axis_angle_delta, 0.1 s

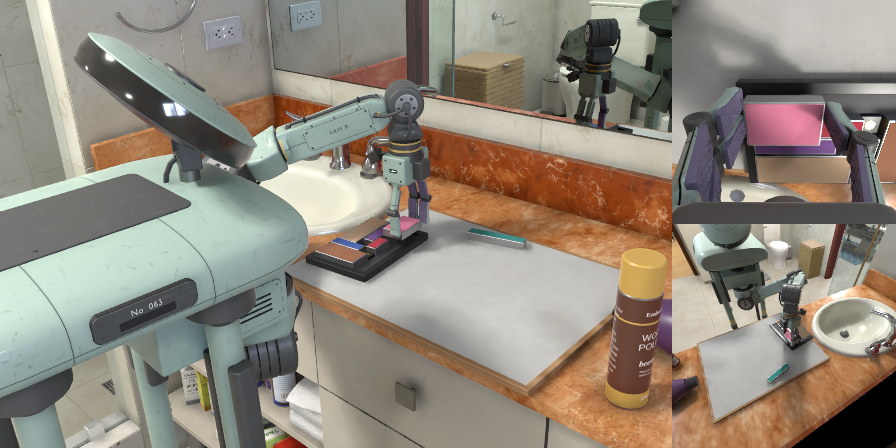R 667 103 67, 1 0 -100, -98 -17 -1, 70. Base. Camera -269 -825 673, 57 71 -42, 76 -65 -6

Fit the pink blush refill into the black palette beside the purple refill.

position: -0.1 0.5 -0.2; rotation: 0.55 0.53 0.65 0.5; gripper: 6.2
base: 0.0 0.0 0.0
